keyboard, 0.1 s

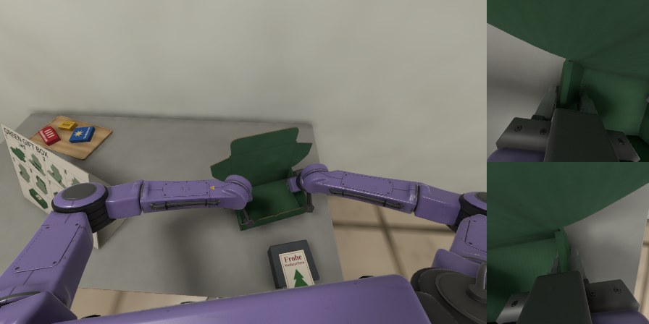R 195 700 390, -11 91 41, 96 0 27, 13. L -22 680 314, 0 95 33, 96 -9 27, 43. Base. Head -7 54. Camera 720, 0 81 58, 100 0 0

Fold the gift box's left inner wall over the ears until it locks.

R> x6 L> a1 f3 w3 i2 j1 x8
